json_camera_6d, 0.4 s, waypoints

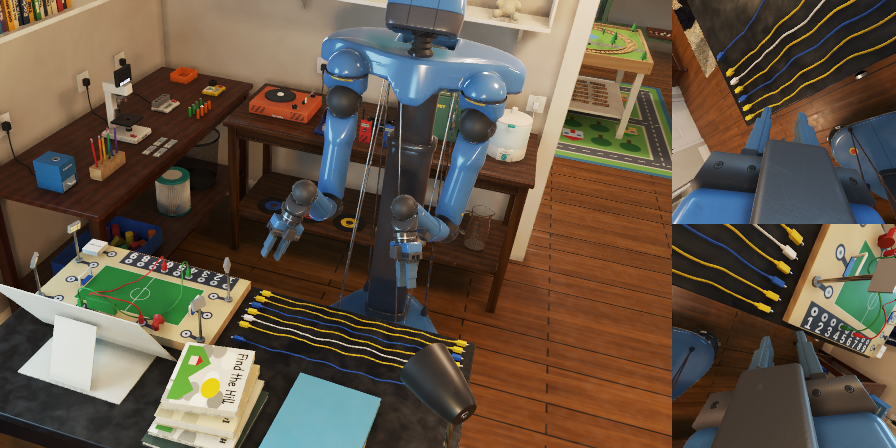R -198 91 1972, -48 83 29, -79 -25 -56, 35. L 208 174 1895, 4 100 6, -51 -3 86, 35. Base. Camera 1306, 8 -83 -55
{"right": {"position": [-0.198, 0.091, 1.972], "rotation": [0.390, 0.499, -0.774, -0.788, -0.253, -0.561], "gripper": 0.035}, "left": {"position": [0.208, 0.174, 1.895], "rotation": [-0.860, 0.061, -0.507, -0.509, -0.031, 0.860], "gripper": 0.035}, "base": [0.000, 0.000, 0.000]}

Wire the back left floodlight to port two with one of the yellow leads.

{"right": {"position": [-0.206, 0.113, 1.967], "rotation": [0.508, 0.716, -0.479, -0.619, -0.084, -0.781], "gripper": 0.035}, "left": {"position": [0.259, 0.204, 1.878], "rotation": [-0.943, 0.284, -0.175, -0.186, -0.012, 0.982], "gripper": 0.035}, "base": [0.000, 0.000, 0.000]}
